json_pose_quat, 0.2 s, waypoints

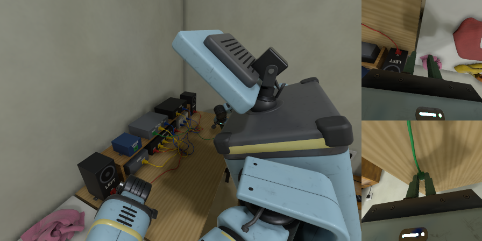R 320 -586 51, -9 -49 -87, 98 -19 0, 15. L 470 284 140, 50 0 -87, 0 100 0, 28. Base. Camera 111 492 706, 41 -77 -48, -89 -46 -1
{"right": {"position": [0.320, -0.586, 0.051], "rotation": [0.164, 0.745, 0.616, -0.198], "gripper": 0.015}, "left": {"position": [0.470, 0.284, 0.140], "rotation": [0.259, 0.001, 0.966, -0.001], "gripper": 0.028}, "base": [0.000, 0.000, 0.000]}

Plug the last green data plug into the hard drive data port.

{"right": {"position": [0.335, -0.546, 0.077], "rotation": [0.173, 0.716, 0.648, -0.193], "gripper": 0.000}}
